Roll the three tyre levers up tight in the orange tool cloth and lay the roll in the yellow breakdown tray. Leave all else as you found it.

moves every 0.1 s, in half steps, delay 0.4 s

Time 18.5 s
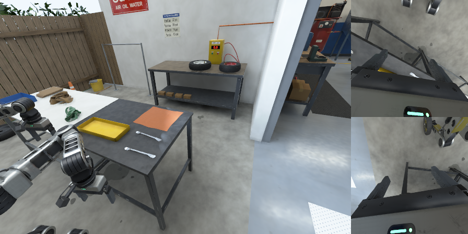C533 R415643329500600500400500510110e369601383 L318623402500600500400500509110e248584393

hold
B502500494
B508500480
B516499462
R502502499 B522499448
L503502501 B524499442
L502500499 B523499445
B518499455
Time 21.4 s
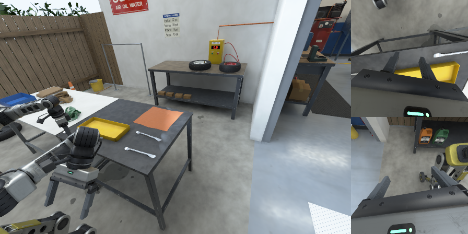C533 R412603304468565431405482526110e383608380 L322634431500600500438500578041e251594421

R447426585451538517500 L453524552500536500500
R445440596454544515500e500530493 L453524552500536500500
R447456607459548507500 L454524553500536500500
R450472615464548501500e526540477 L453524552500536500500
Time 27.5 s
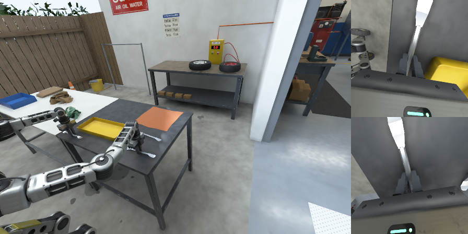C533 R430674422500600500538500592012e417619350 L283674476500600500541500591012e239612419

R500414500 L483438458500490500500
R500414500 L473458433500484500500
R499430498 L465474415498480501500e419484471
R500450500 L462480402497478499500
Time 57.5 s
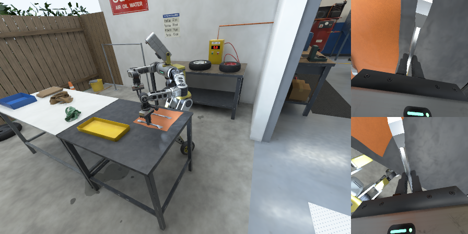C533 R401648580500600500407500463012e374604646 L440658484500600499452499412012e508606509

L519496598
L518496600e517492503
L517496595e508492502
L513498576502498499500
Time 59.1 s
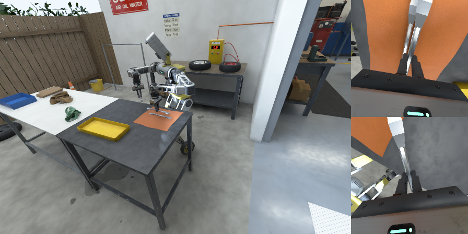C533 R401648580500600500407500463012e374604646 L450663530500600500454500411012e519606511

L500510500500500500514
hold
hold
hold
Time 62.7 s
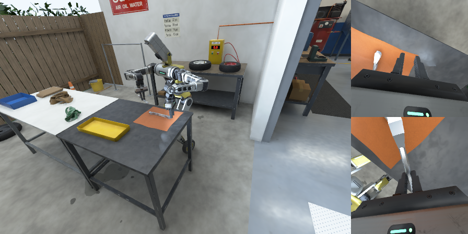C533 R416648560500600500420500440012e373604617 L492648485500600500478500402026e551603525

B505500569
B505500563
B504501555
R498498501 L499500498 B503501545
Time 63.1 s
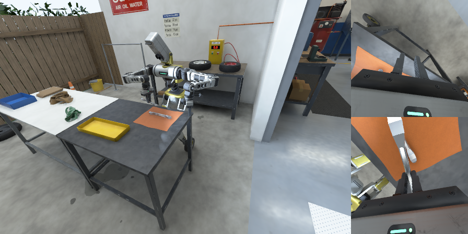C533 R434648546500600500436500423012e379604591 L525648490500600500501500400026e573603543

L499500498 B502500534
B502500522
B501500510
R498500501 L497500499
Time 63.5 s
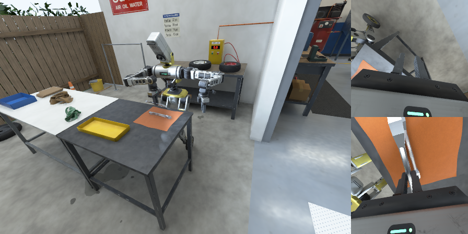C533 R449648538500600500450500413012e387604573 L548648498500600500518500402026e586603559

hold
hold
hold
R499512496 L483504514500506500500
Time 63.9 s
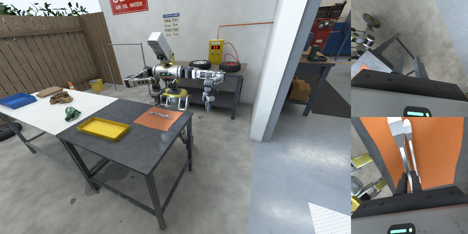C533 R452648537500600500454500411012e389604569 L553648501500600500522500403026e589603562

R499528491 L462510529500514500500
R501546487 L440516544500522500500
R500558483 L425520557500528500506
R499562481 L417522562500530500500
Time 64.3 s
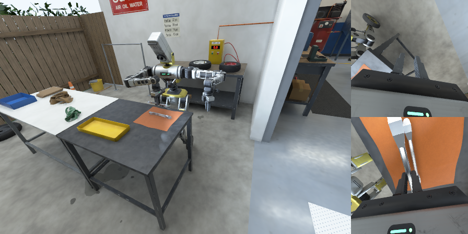C533 R452649537500600500453500411012e389605569 L551648502500600500521500402026e589603563

R497558482 L417522562501530502500
R499544488 L417522562501532502500
R501528494 L418522564500532500500
R501514497 L418522564500530500500
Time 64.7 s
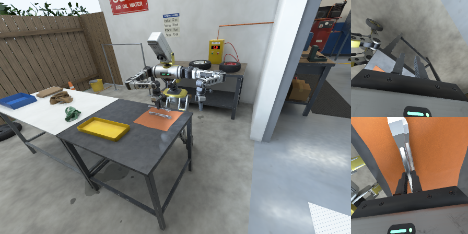C533 R452661533500600500453500411012e390611569 L536652513501600500501500400032e588604562

R499508498500500500514 L417524562501530502500e462512456
L417524562501530502500
L418520561500530500500
L435516550500524500500
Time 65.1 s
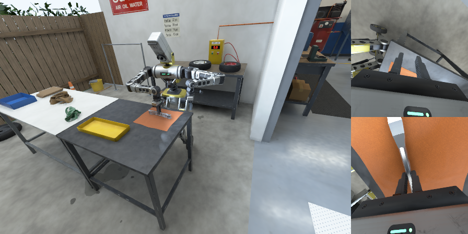C533 R452668532500600500453500411012e391614569 L518657527501600500477500403032e584607556

L453512535501518502500
L476506519
L493502505
hold
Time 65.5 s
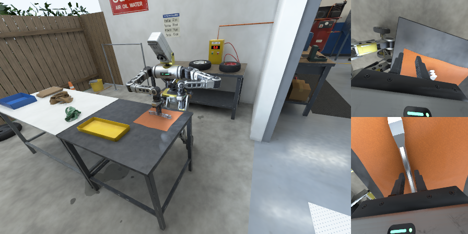C533 R452668531500600500453500411026e391614569 L501662540501600499457500410032e572611545

hold
L500500500
hold
R500490500
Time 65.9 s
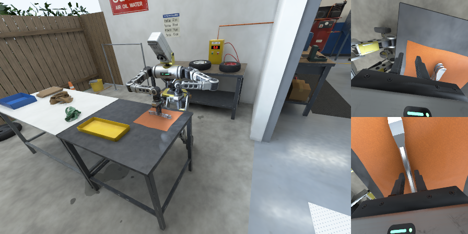C533 R452668531500600500453500411026e391614569 L498662542500600500454500411032e570612543

R500472500
R496460512
R487460534
R474472557500500500506
R465492580
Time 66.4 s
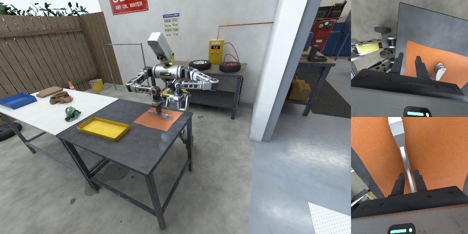C533 R452665531500600500453500412026e390613569 L498663542500600500454500411032e570612543

R462506592
R459510596
R458510597
R458510597
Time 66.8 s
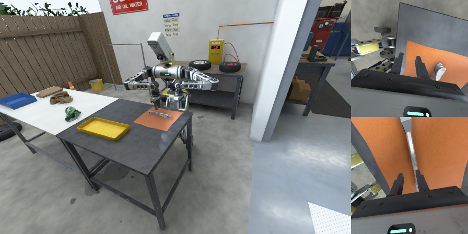C533 R447660543500600500454500411032e381611574 L498663542500600500454500411032e570612543

R464508585
R472506565
R482506541
R494504519
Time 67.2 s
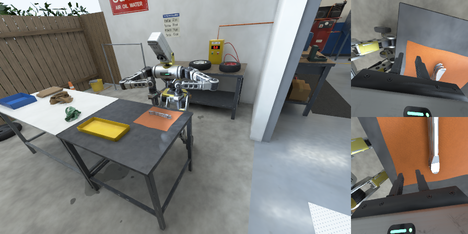C533 R438662564500600499454500411032e368613584 L498662542500600500454500411032e570612543

hold
hold
hold
R499518498 L500518500
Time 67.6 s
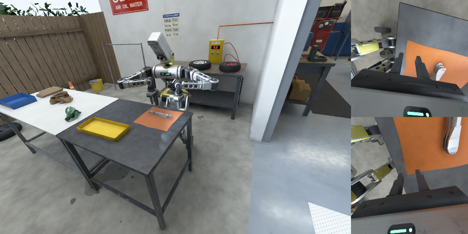C533 R434663574500600500453500411032e363614590 L498662542500600500454500411032e570612543

R499536498 L499538498
R499550498 L499552498
R501554497 L499554498
R502540499 L499540498
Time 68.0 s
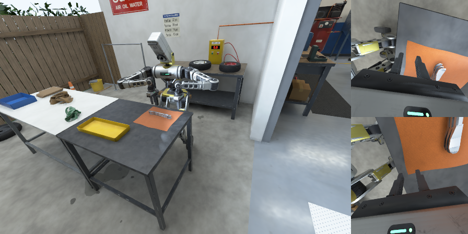C533 R434664574500600500454500411032e363615590 L498664542500600500454500411032e570613543

R500520500498500501492 L499520498500500500492
R498508497 L498506497
R494506492500500500484 L497504492500500500490
R495504489 L496504491
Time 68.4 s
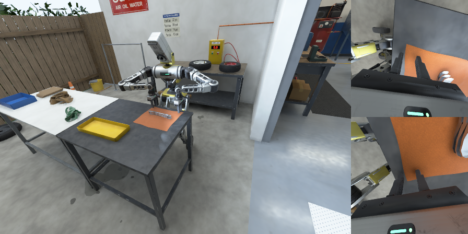C533 R434674574500600500453500411032e364620591 L498674542500600500454500411032e570617544

R493504490502500499492 L496504491502500499491
R493506490 L496504491
R494506492 L497504492
R495506493 L497504492
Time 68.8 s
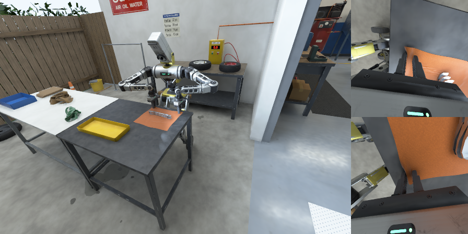C533 R433675572500600499454499411016e364620592 L497675541499600499454499411017e569618544

R497506495 L498504494500500500500
hold
hold
hold
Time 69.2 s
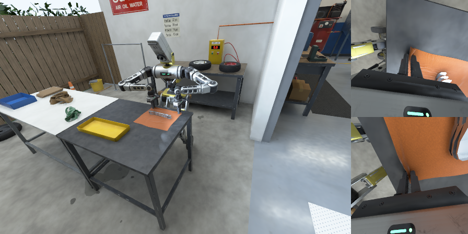C533 R432675571500600500454500411008e363620592 L496675539500600500454500411008e568618543

R494492492502500499500 L499490491502500499500
R490478485503500498500 L496474483503500498500
R484458477505500497500 L489454474505500497500
R481444472508500497500 L486440466507500495500e475472478
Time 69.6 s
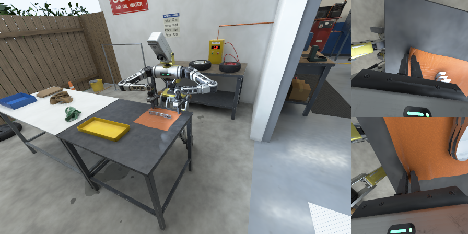C533 R432675571500600500454500411008e363620592 L496675539500600500453500411008e568618543

R477444463509500496500 L480440458509500496500e469472476
R474450455509500496500 L478448450511500495500e459474472
R472462449511500495500 L474462445510500493500e452486473
R471474447513500494500 L472474442510500493500e446492474
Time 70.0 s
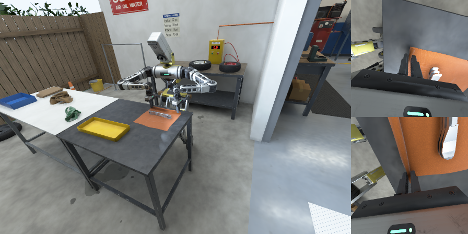C533 R429666566502600504454504411008e362615592 L494666533502600504454504412008e564614539

R467488442513500494500 L468488440513500494500e439492474
R468502440513500494500 L467502435514500493500
R470520446515500494500 L471522440513500491500
R475536454515500494500 L475538449512500492500
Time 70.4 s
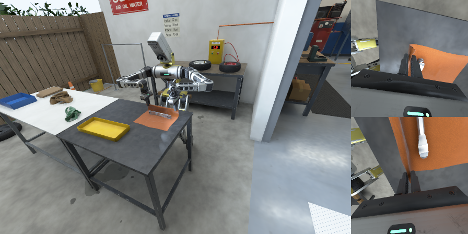C533 R423658555507599512454514412008e362611591 L488657522506599512454514412008e554610534

R483544468513500494500 L482546464510500493500
R489546481511500495500 L490548475510500493500
R495544493508500497500 L495546486508500494500
R497538499504500499500 L498542494505500497500
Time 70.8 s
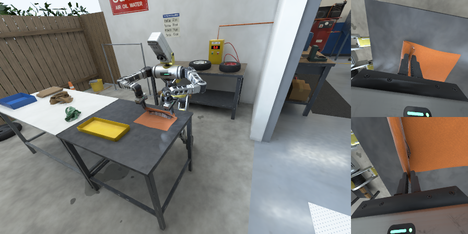C533 R417662542513596524455527415008e365612587 L480661508512596524455527415008e539611529

R498528501503500498500 L501532497
R500520500502500499510 L501520497502500499511
L501510497
R500504500 L500504500
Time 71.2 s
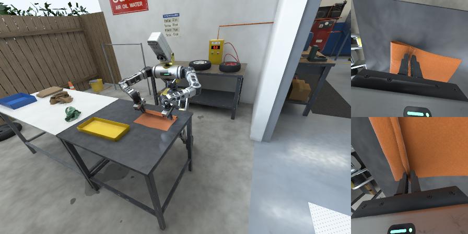C533 R416670541515594529456533416008e368617585 L479670506515594530456533417007e531615529

hold
hold
hold
R497484495 L495482493
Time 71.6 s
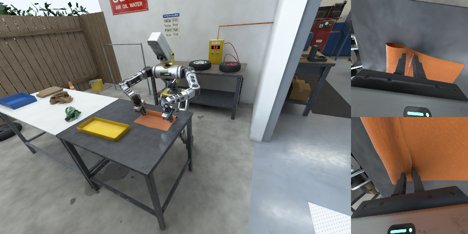C533 R416672541516594530456534417018e368618585 L479672505516594531456534417018e530616529

R494470487 L490464482498500501504
R487464470495500503500 L476460458487500506500
R476466451487500506507 L463468433478500510510
R468474432480500509500 L454478415470500516500e463474496
R461486420475500513509 L449486409465500517500e463474499
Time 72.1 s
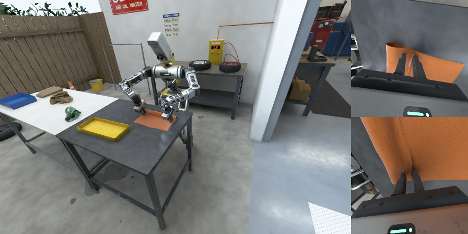C533 R415670540516594530456534417018e368616585 L479670504516594530456534417018e529615529

R459492416473500517500 L457490423470500516500
R460494421471500515500 L470494446478500510500
R468494437478500510500 L485498471487500506500
R480496458486500507500 L494500492
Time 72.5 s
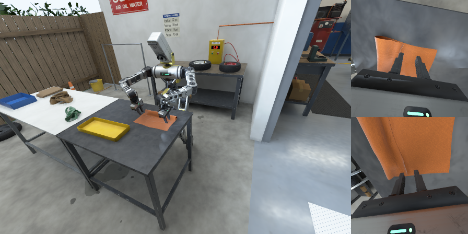C533 R409664528511598519455522414032e371611581 L470664489507599513454515412032e521609528

R491498480
R495500493497500502500
L500500500
R500500500
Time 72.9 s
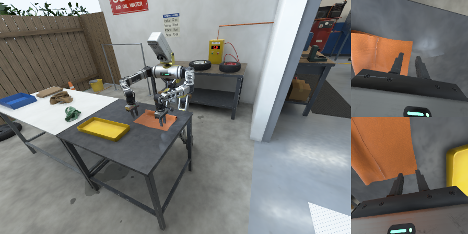C533 R402663513501600502454503412032e374609578 L465662480500600500453500412032e518608528

R501502502 L500504500
R502518503 L501518502
R502536503 L503536505
R503550505 L505550507
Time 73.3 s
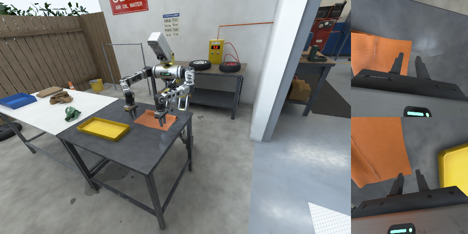C533 R401662511500600500454500411032e374609578 L465662479500600500453500411032e518608528

R503556505 L503556508
R501542504 L502540503
R501520502500500500492 L501520502500500500492
R502506503 L503506505
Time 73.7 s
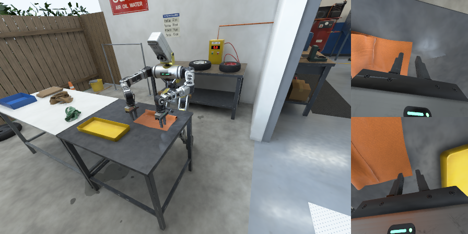C533 R401668512500600500453500412032e374612579 L465668480500600500453500412032e519612528

R504504509500500500491 L504504509500500500490
R505504511 L506504508500500500490
R504504509500500500492 L504504509500500500495
R504504509 L504504509
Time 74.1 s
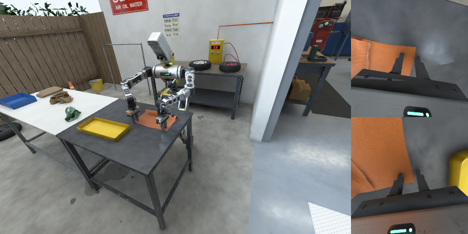C533 R402675513500600500453499412024e374615579 L466675481500600500453500412024e520615529

R503504508502500499495 L506504508502500499495
R503504508 L505504507
L503504505
hold
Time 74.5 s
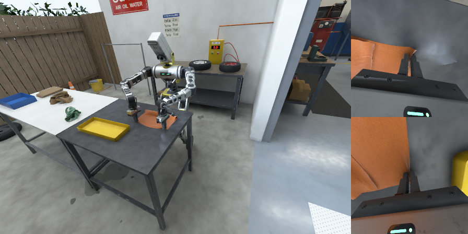C533 R403675514500600499453499411006e373615580 L467675483500600499453499412008e523615529

hold
hold
R503490508 L505490507
R506472515 L508474512
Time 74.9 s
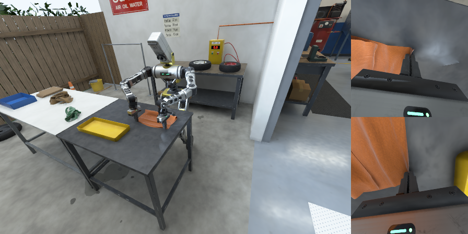C533 R403675515500600500454500411002e373615581 L467675484500600500453500412002e524615529

R509446523 L513450518
R512432531 L515438526e538468498
R515430536498500501500 L522436531498498501500
R520436542 L525440539
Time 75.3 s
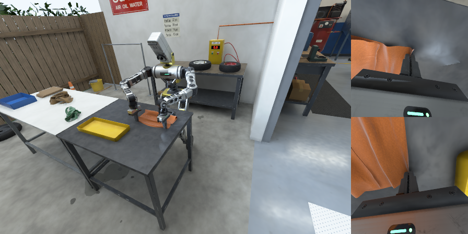C533 R404672517500600500453500411002e371614581 L468672485500600500453500412002e526614528

R522444550499500503500 L526444545498500501500
R525448553498500504500 L529450548
R527456557497500502500 L531458552496500501500
R529464560497500502500 L531466556494500502500
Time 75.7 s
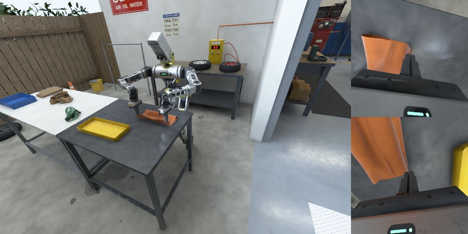C533 R408657525500600498454499411002e367608585 L472659492499600499454498411002e535608528

R533476565497500502500 L534476559496500501500
R534488567495500503500e487486514 L535486561497500502500
R532500568493500505500 L534500564495500503500
R532512568493500505500 L534512564492500503500e556500525
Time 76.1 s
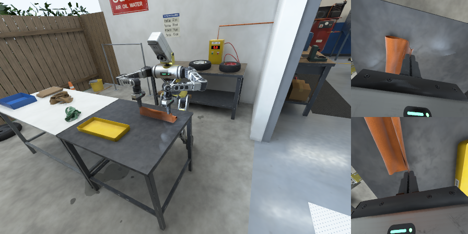C533 R414647537498600495454495411002e363604589 L478649504497600495453495412002e547606531

R532526563495500503500 L533526558492500503500
R530540557495500503500 L531538552492498503500
R528552551493500505500 L527550547492498503500
R524560545493500505500 L523558540493500505500
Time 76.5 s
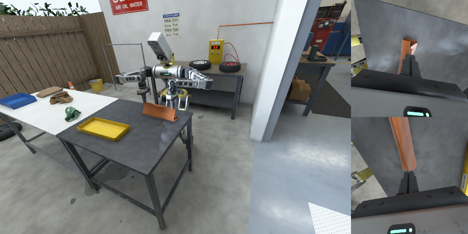C533 R421647552495599490454489412002e361602591 L485648518495599491453489412002e558606535

R518566536495500503500 L519562531495500503500
R515566529495500503500 L514562524496500501500
R509560520 L510554515496500501500
R506550513 L507546510
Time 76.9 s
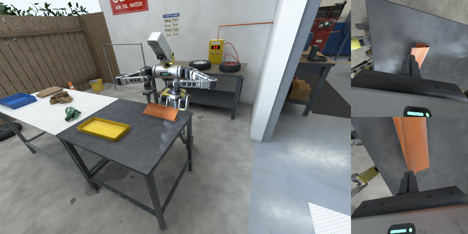C533 R427657563493599485454483413002e362607590 L491658528492598485454483413002e568610541

R503536508 L505534504
R501526504498500501516 L503522501500500500516
L502512499
R501506502
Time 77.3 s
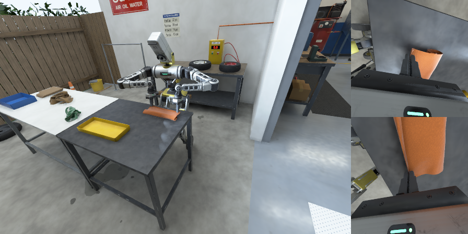C533 R430669567491598482455480413002e363615590 L493670532490598483454480413002e571614544

R502502499
hold
hold
hold
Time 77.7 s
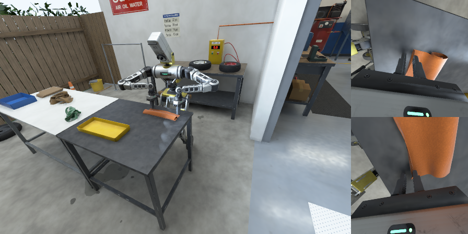C533 R430673568491598482455479413018e364617590 L494673533490598482454480413018e571615545

R501486502 L501488502
R502470503 L503472505500500500514
R501450504502504499500 L505450507503500498500
R494438499505510497519 L505432507507500495540
R481438479510520493500 L501420504516500491540
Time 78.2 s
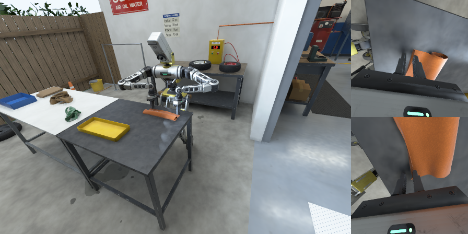C533 R430672568491598482455479413018e364616590 L494672533490598483454480413018e571615544

R467444460513530491533 L498420501521500488540
R459448448516536489500 L499436498521500488538e472466478
R458452446515538487508 L500456500516500491500
R467462455510532490500 L500478500
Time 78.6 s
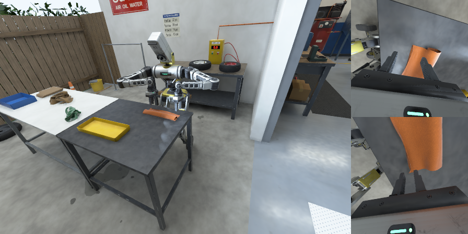C533 R428659567492599486447484417037e362610590 L494658534494599488454487412072e570610542

R478476469508522494500
R490488485
L500500500500500500500
hold
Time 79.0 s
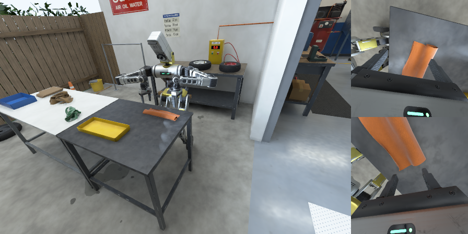C533 R419648555499600499425499434064e359605594 L494647534500600500453500411110e565605539

R500500500
B500500501
B501500508
B502500523
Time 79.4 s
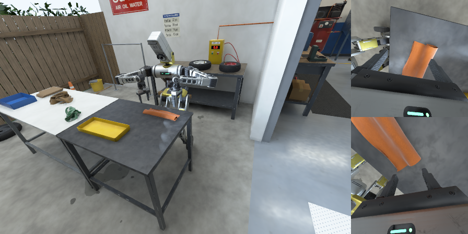C533 R418647554500600500423500436064e359604594 L494647534500600500453500411110e565605539

B504500539
R502500499 B506500553
R502500499 L502500499 B507500562
R502500499 B507501567
L501500502 B507501567
